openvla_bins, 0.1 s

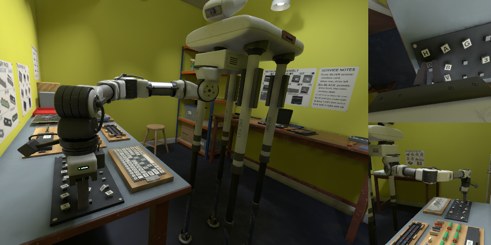R -231 178 382, -8 98 21, -58 -22 79, 14. Base. Camera 284, 8 -98 -21

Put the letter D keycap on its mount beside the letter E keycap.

130 122 129 128 128 128 21 128 128 128
